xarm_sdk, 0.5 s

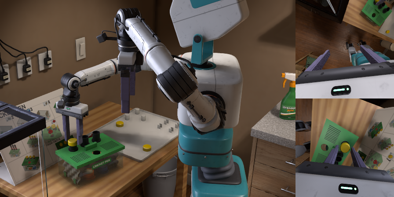R 574 -109 160, 0 0 -100, 93 -37 0, 51. L 301 220 500, 0 0 -100, 0 -100 0, 128. Base. Camera 135 1490 1063, 8 -91 -40, -100 -9 2
right.set_servo_cartesian([574.2, -109.2, 160.0, 180.0, 0.0, 68.1])
right.set_gripper_position(340)
left.set_servo_cartesian([300.5, 219.7, 499.9, 180.0, -0.1, 0.0])
left.set_gripper_position(850)
base.move(0.0, 0.0, 0.0)

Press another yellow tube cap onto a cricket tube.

right.set_servo_cartesian([529.4, -144.2, 208.4, 180.2, 0.0, 79.8])
left.set_servo_cartesian([300.5, 220.0, 499.7, 180.0, 0.0, 0.0])
